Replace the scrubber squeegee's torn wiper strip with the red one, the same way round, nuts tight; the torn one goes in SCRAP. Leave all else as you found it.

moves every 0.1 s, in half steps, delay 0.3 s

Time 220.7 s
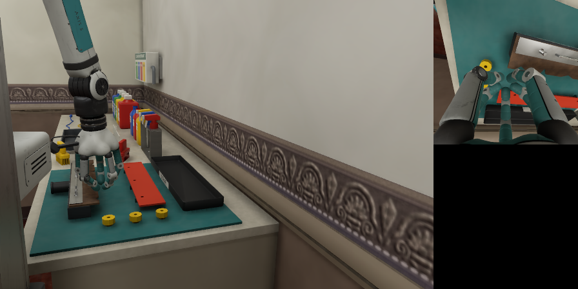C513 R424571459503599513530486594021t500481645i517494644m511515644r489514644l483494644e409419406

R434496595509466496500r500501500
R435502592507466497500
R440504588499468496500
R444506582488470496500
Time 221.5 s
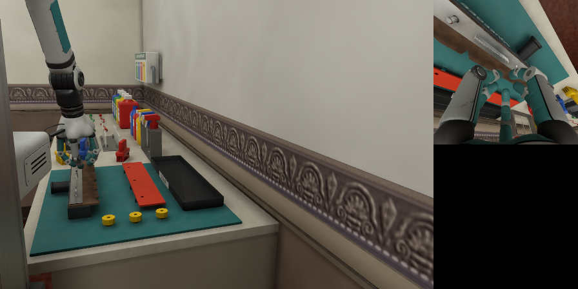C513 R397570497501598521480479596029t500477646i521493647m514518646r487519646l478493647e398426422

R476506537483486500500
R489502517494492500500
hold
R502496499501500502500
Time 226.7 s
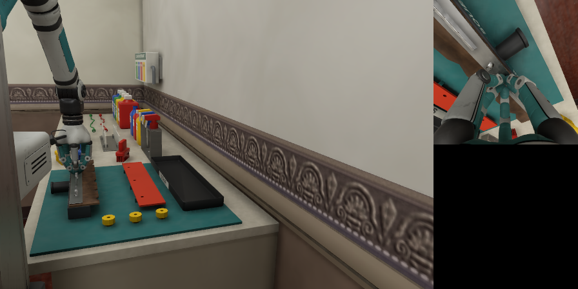C513 R387582511500600500463500593006t500487644i506497646m506507644r492507643l493497646e392443443

R502460499490500497500
R502462499491500495500
R501464502491500495500
R502476499i462514457
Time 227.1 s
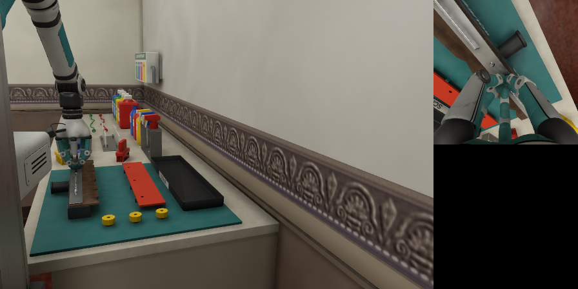C513 R387576511502600494463506593006t500487644i506497646m506506644r492507643l493497646e392442441

R501484497
hold
R501494497498500501500
hold
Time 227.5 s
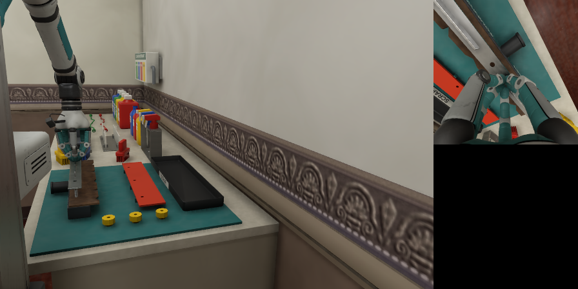C513 R387571511504599491463510592005t500487644i506497646m506506644r492507643l493497646e392441440

R502496499497500499500
hold
hold
R535498508
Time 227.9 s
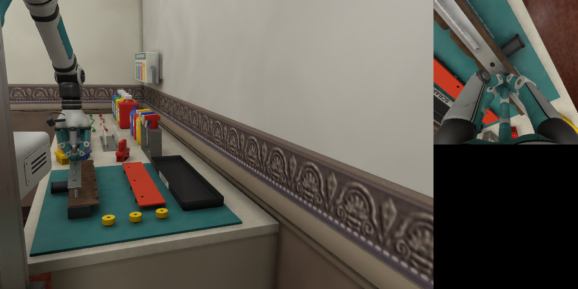C513 R387570511504599490463511592005t500487644i506497646m506506644r492507643l493497646e392441440

R569498518
R586496522
R584496523
R579500521
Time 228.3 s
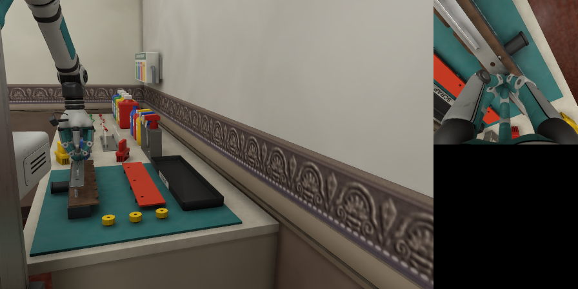C513 R391571512504599489464511592005t500487644i506497646m506506644r492507643l493497646e393441441

R572506519499500498500
R553520514
R533538507
R513552501i463515458l540514458
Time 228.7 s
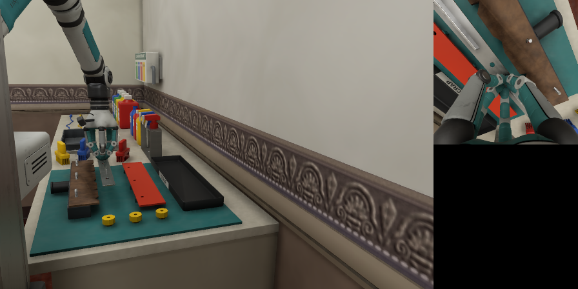C513 R408571517504599489463512592005t500487644i506497646m506506644r492507643l493497646e401444444

R504558499
R499558498
R499554498
R499538498
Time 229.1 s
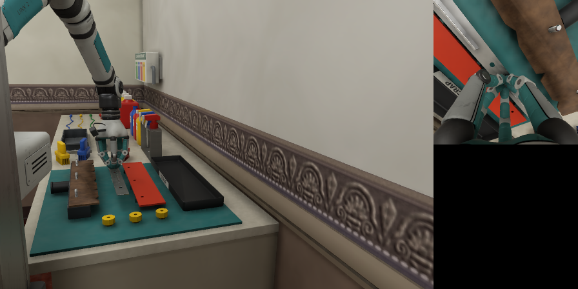C513 R414582519505599489463512592005t500487644i506497646m506506644r492507643l493497646e405452449

R501522497t500522484i469513470m480474473r519477475l533511470
R501508497t500508495i488505492m492490493r507491493l513504492
Rt500499500i501500500m500500501r500500501l500501500
R499500498500500500500m500501500r499500500l499500500
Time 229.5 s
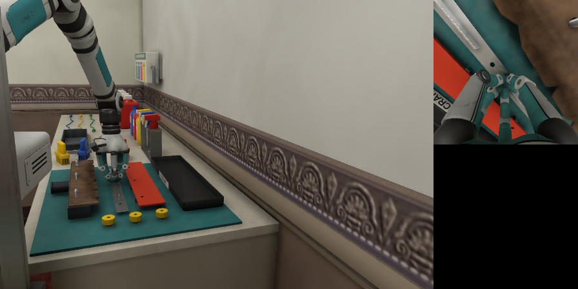C513 R414592519505599489463512592005t500487644i506497646m506506644r492507643l493497646e405458453

R499500498m500501499r500500499
Rt500500499i500501499r500500499l500501499
Rt500498499i502500499m501501499r500501499l498500499
Rt500492500i509499499m504506500r497506500l493498499
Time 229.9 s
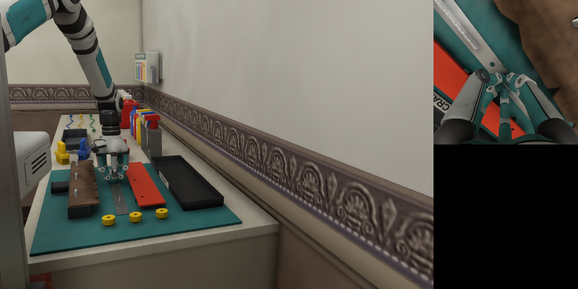C513 R414592519505599489463512592011t500485645i508495647m508508645r490509645l490496647e405458453

Rt500489501i512498500m505508501r497507501l489497500
Rt500492502i512498501m504508502r498507502
Rt500497502i508498501m503506502r499505502l493498501
Rt500501501m503506502r499504502
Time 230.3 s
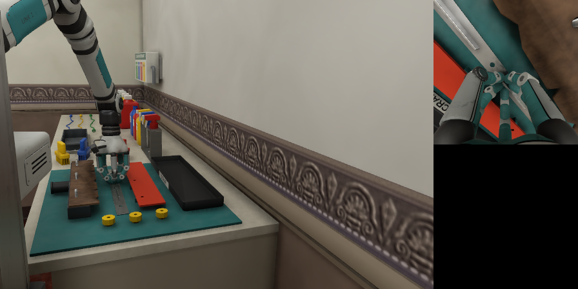C513 R414592519505599489463512592018t500480645i511495646m510511645r489512644l487495646e405458453

Rt500503500r498504502
Rt500502500m503506502r498504502
Rr498504502
Rm502505502r498504502
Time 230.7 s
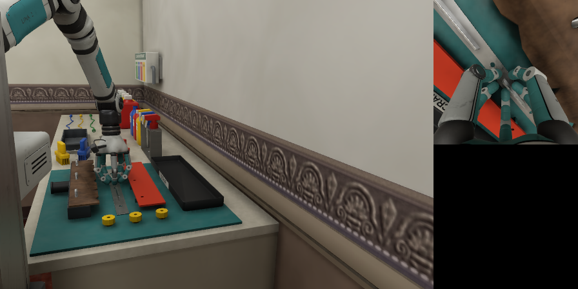C513 R414592519505599489463512592028t500475647i521493647m512516645r488516645l479493647e405458453

Rr498504502
R502494499t500498500i502500500m503506502r496506502l498500500
R502462499t500495500i505498500m506509502r494510502l494499500
R501430497t500492500i509497500m507509501r493510501l491497500
R499420496500498500500t500490500i511497500m506507499r494507499l489497500
R498432494501494502500t500489500i512497500m505506499r495506499l489496500
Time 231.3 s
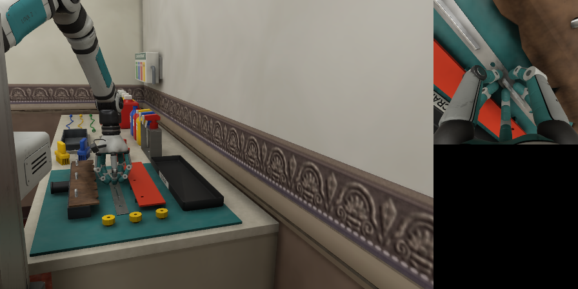C513 R414591519505599489463512592034t500476647i522493647m515522647r485521647l478493647e405456452

R496458495499488503500t500488500i511496500m505506499r494507499l489496500
R496482495500482504500t500488500i511496500m506508500r494509500l489496500
R494496496500480504500t500489500i511496500m507509500r493509500l488496500
R493496494500478504500t500489500i512496500m507510500r493510500l488496500
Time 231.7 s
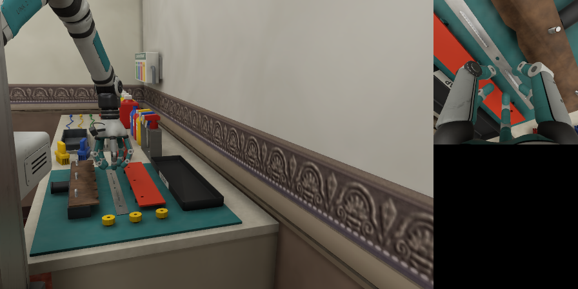C513 R414576519504599490460511591057t500464647i534489647m522530647r479529647l466489647e404448446

R493494492500478504500t500489500i512496500m507510500r493510500l488496500
R494494491501480504500t500489500i512496500m507510500r493510500l489496500
R495496493501480504500t500488500i512496500m507510500r493510500l489496500
R493496494500480504500t500488500i511496500m507510500r493510500l489496500
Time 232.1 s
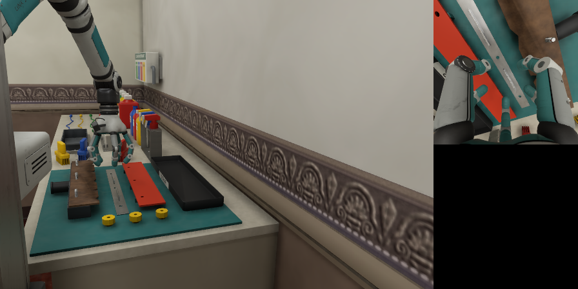C513 R412574518503599490447510584083t500450647i547485647m529540647r471540647l453485647e404447445

R493494494500480504500t500488500i511497500m507509500r493510500l488497500
R493494494501480504500t500489500i511497500m507509500r493509500l488497500
R495496493501480504500t500489500i511497500m507509500r493509500l489497500
R495498493501478504500t500491500i509497500m506508500r494507500l491497500
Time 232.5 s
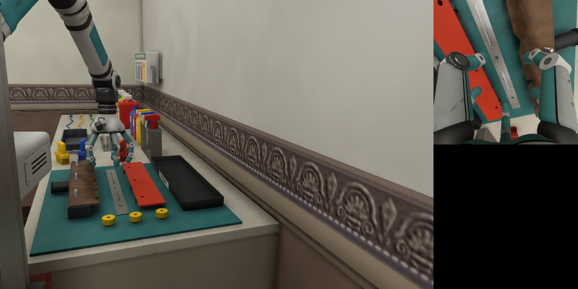C513 R411574517501600491435508575112t500435647i561480647m537552647r463552647l440480647e404446444

R495498493501478504500t500495500
R493496494500480504500l497499499
R493496494500480504500
R493496494501480504500
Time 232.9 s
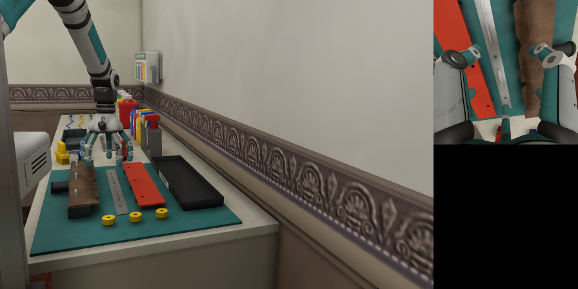C513 R410573516500600492423505564138t500423647i573477647m545562647r455562647l427477647e403444444

R494498491501480504500
R494498491501480504500r500501499
R495498493501480504500
R493498494501480504500
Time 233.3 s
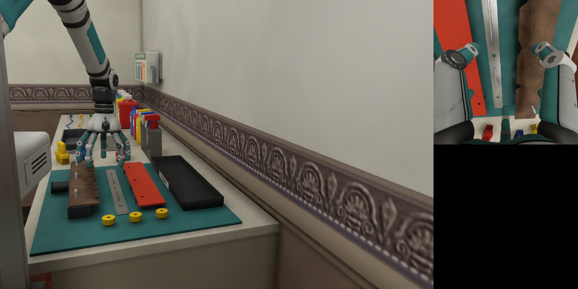C513 R408573515499600492414503552140t500422647i574476647m546563647r454563647l425476646e403443443

R493498494501480504500
R493498494501480504500
R495498493501480504500
R495500493501478504500
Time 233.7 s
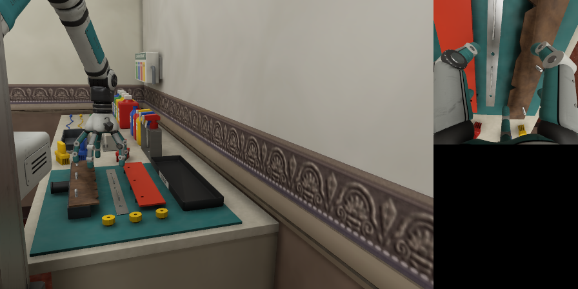C513 R407573514497600492408501540141t500422647i574476647m546563647r454563646l425476646e403443442

R495500493501478504500
R495498493504480505500
R493498494504480505500
R495498493501480504500
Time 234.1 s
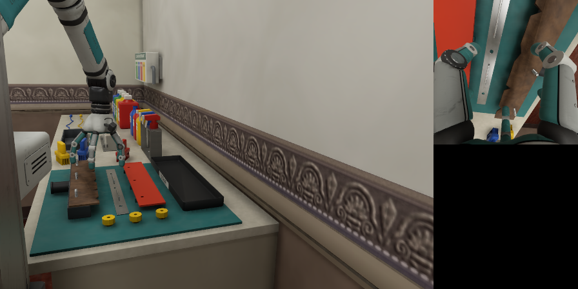C513 R405573513496600493403498525141t500422647i574476647m546563647r454564646l425476646e403442442

R494500491501480504500
R495502493503480503500
R493500494503480503500
R493500494501480504500
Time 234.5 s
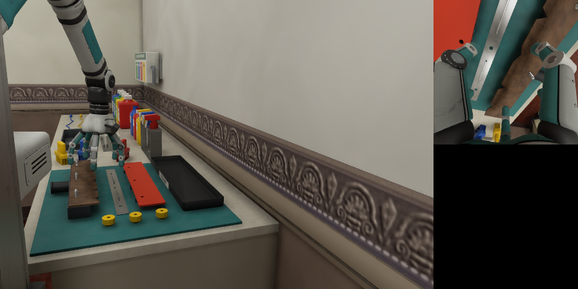C513 R404573512494600494401494508141t500422647i574476647m546563647r454564646l425476646e403441441

R493500494501480504500
R494502491503480503500
R494502491503480503500
R495500493503478503500
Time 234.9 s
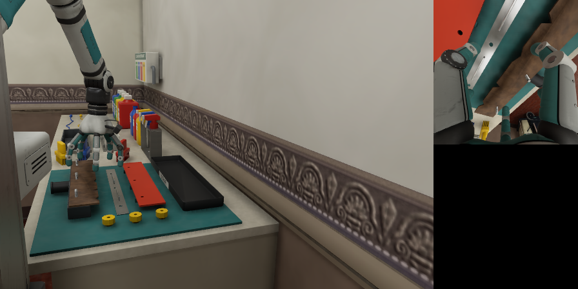C513 R402574511492600495400492495141t500422647i574476647m546563647r454564646l425476646e402441440

R494500496503480503500
R493500494503480503500
R495500493501480504500
R495500493501482504500
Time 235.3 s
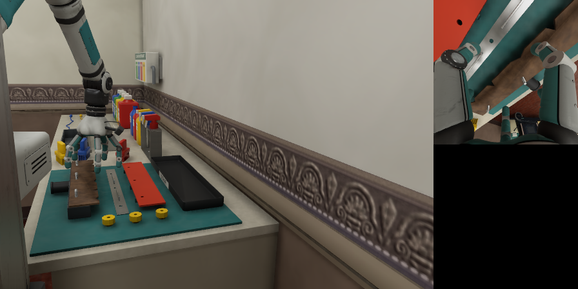C513 R401574510491599495403490479141t500422647i574476647m546563647r454564646l425476646e402440440

R498500494503488501500
hold
hold
hold
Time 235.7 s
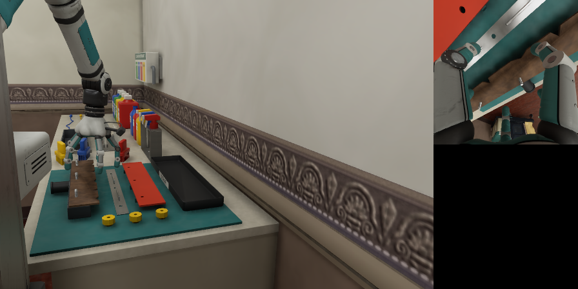C513 R399575509489599495407488464141t500422647i574476647m546563647r454564646l425476646e402440440

R500514500
R502528499
R502534499
R501532497
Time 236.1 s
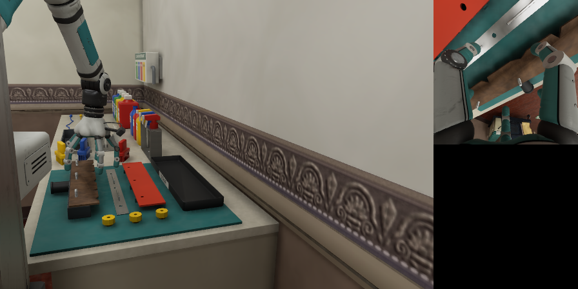C513 R399575508490599496408489463141t500422647i574476647m546563647r454564646l425476646e402440439

R501524497
R499516498
R494508496
R491502493501500497500
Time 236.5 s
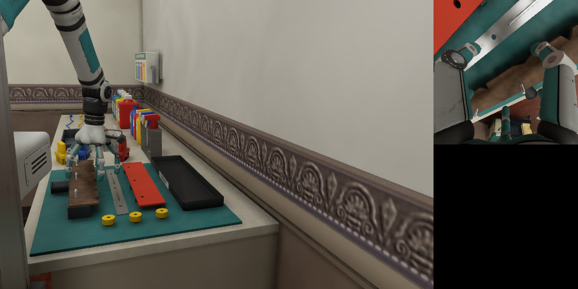C513 R400582509489599496408489463141t500422647i574476647m546563647r454564646l425476646e402444443

R493496494503500492500
R499490496505500490500i501500499
R501488497504500488500
R501490497506502487500
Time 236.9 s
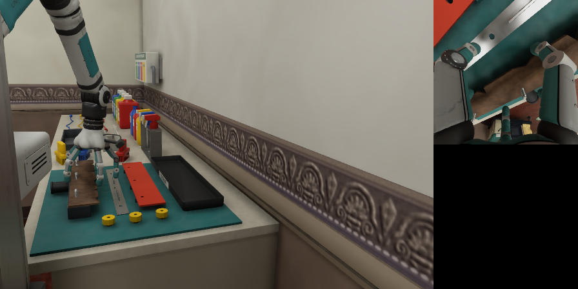C513 R398584508491600496407490463141t500422647i574475647m546563647r454564646l425476646e401444443

R497496493505508491500
R493498488502514495500
R494506490500512500500
R500514494497506503500
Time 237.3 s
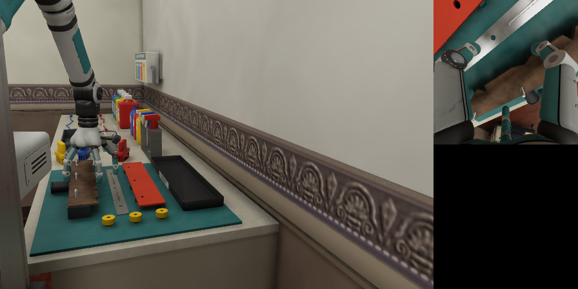C513 R399582508499600499407499464141t500422647i575475646m546563647r454564646l425476646e399442442

R508512499498504505500
R513504501499506503500i499501501
R512504502501498504500
R509502505501490504500
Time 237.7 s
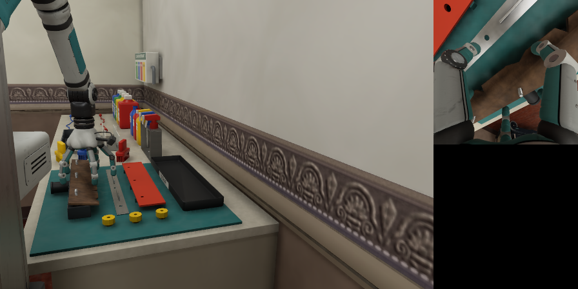C513 R398584507500600499404499471141t500422647i575475646m546563647r454564646l425476646e398443442

R507502508501486504500i497501501r500497501
R506502509501486504500r501496501
R505502507499492509500r501495502
R505504502497496514500i500499500
